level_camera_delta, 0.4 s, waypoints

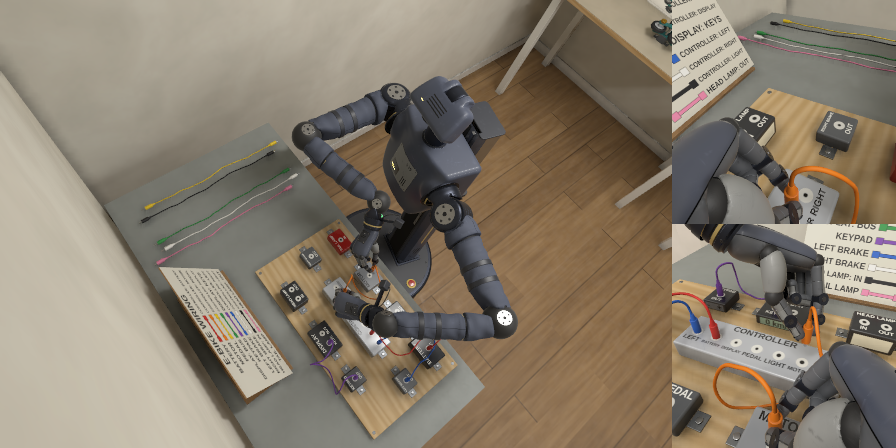R 284 1339 504, 38 83 -42, -76 2 -65, 0, tips 14 36 124, 16 57 126, 6 44 67, -9 40 60, -20 38 54. L 195 1337 418, 7 82 56, 99 1 -13, 0, tips 15 -37 123, 16 -58 126, 7 -45 62, -10 -42 57, -21 -38 54. Base. Camera 1448, 11 89 44, 99 -12 0

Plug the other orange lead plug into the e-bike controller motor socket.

R500512500500500500501t504527487i506472485m500500501r500500500l500501500 L502514498497501500501t504475489i505526489m500500500r500500499l500499500 B500500499
